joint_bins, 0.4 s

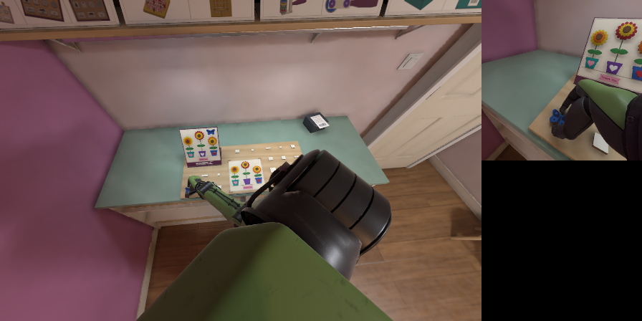R joints 10 -3 53 -15 38, 545 -103 25, 27 42 -87, 87 -49 3, 17, tips 16 24 125, 15 68 125, 6 43 74, -10 40 66. Torso joints 926. Base. Head -46 57. Camera 97 -50 867, 37 -39 -84, -72 -69 0

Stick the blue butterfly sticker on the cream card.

128 128 128 128 128 0 129 139 125 130 119 125 128 128 124 128 128 124 128 128 128 128 128 128
